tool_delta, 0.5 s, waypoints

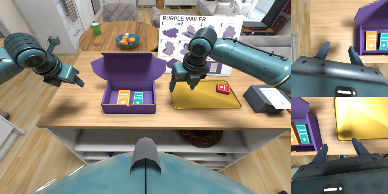R 148 382 388, -4 99 17, 99 1 16, 78. L -279 346 382, -2 88 47, 97 13 -21, 60. Base. Head 0 49. Camera 1365, 0 75 66, 100 0 0

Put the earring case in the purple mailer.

R526669502512500430500 L500500500 E501500
